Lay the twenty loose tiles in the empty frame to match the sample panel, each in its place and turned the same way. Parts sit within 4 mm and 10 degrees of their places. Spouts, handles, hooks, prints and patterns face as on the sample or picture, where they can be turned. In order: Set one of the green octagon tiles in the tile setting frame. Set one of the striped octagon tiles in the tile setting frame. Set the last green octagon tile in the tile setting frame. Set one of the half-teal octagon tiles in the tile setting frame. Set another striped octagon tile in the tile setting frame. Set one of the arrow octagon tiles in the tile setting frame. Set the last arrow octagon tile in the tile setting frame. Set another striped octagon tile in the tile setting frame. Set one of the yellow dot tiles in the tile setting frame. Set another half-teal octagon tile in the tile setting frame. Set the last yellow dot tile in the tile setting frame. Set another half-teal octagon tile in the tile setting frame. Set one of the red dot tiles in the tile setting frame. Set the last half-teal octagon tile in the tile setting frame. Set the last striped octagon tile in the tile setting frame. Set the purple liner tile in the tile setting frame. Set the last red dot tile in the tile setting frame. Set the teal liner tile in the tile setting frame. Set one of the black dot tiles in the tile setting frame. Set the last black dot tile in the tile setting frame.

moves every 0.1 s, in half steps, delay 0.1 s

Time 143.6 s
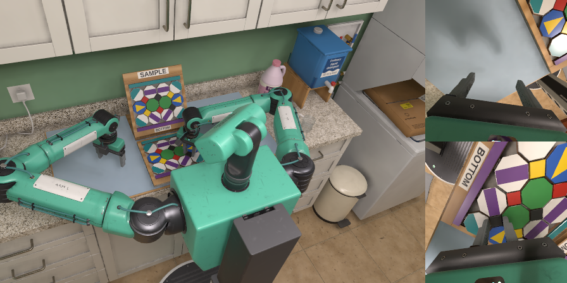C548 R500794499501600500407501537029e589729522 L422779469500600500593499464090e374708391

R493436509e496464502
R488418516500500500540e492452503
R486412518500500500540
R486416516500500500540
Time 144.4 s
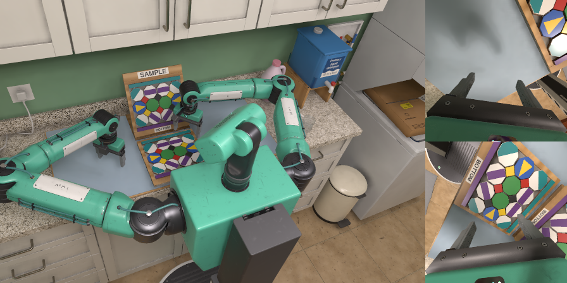C548 R495766505501600500407501536090e586713522 L422779469500600500593499464090e374708391

R499490506
hold
hold
hold
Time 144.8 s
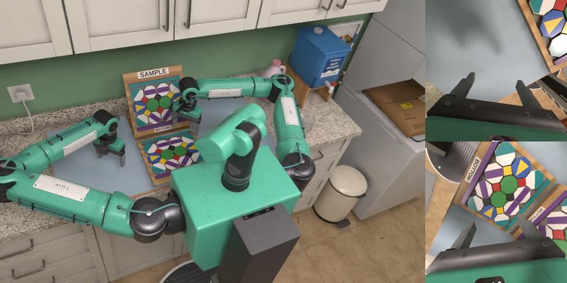C548 R494764506501600500407501537090e585713522 L422779469500600500593499464090e374708391

hold
hold
hold
hold
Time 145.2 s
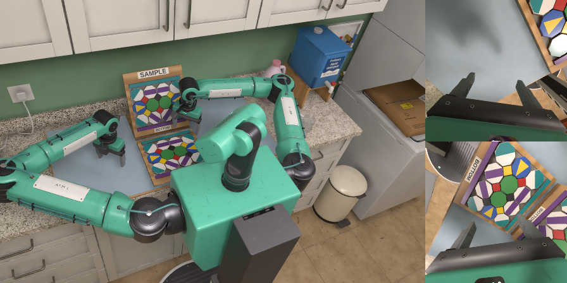C548 R494765506501600500407501537090e585713522 L422779469500600500593499464090e374708391

hold
